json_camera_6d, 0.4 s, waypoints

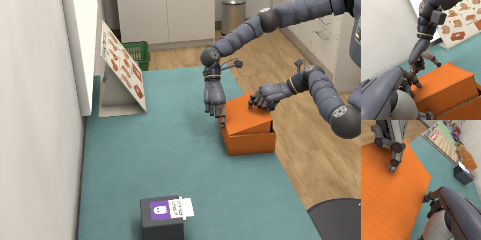R 141 -7 1771, 5 87 49, 10 49 -87, 64, tips 18 -9 123, 16 98 126, 7 43 74, -10 40 66, -21 39 59. L 284 -42 1737, -32 71 63, 95 21 24, 36, tips 15 -13 125, 15 -83 125, 6 -44 76, -10 -40 66, -21 -39 59. Base. Camera 952, -4 -87 -50
{"right": {"position": [0.141, -0.007, 1.771], "rotation": [0.994, -0.088, 0.062, 0.098, 0.489, -0.867], "gripper": 0.064, "thumb": [0.018, -0.009, 0.123], "index": [0.016, 0.098, 0.126], "middle": [0.007, 0.043, 0.074], "ring": [-0.010, 0.040, 0.066], "little": [-0.021, 0.039, 0.059]}, "left": {"position": [0.284, -0.042, 1.737], "rotation": [-0.037, -0.674, 0.738, 0.947, 0.212, 0.241], "gripper": 0.036, "thumb": [0.015, -0.013, 0.125], "index": [0.015, -0.083, 0.125], "middle": [0.006, -0.044, 0.076], "ring": [-0.010, -0.040, 0.066], "little": [-0.021, -0.039, 0.059]}, "base": [0.000, 0.000, 0.000]}

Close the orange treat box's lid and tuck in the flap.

{"right": {"position": [0.140, -0.007, 1.772], "rotation": [0.994, -0.088, 0.064, 0.099, 0.491, -0.866], "gripper": 0.067, "thumb": [0.016, -0.012, 0.123], "index": [0.017, 0.097, 0.126], "middle": [0.007, 0.043, 0.074], "ring": [-0.010, 0.040, 0.066], "little": [-0.021, 0.039, 0.060]}, "left": {"position": [0.291, -0.026, 1.748], "rotation": [-0.068, -0.618, 0.783, 0.968, 0.148, 0.202], "gripper": 0.037, "thumb": [0.015, -0.011, 0.124], "index": [0.015, -0.083, 0.125], "middle": [0.006, -0.044, 0.075], "ring": [-0.010, -0.040, 0.066], "little": [-0.021, -0.039, 0.059]}, "base": [0.000, 0.000, 0.000]}
